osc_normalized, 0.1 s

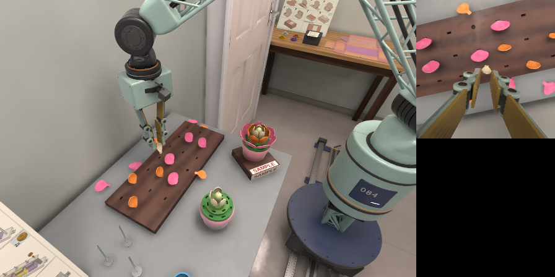R 501 -742 113, 2 1 -100, 94 -35 1, 21. Camera 907 -343 636, -65 -33 -68, -48 88 3

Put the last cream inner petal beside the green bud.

[0.026, 0.136, 0.048, 0.001, -0.004, -0.215, 0.77]
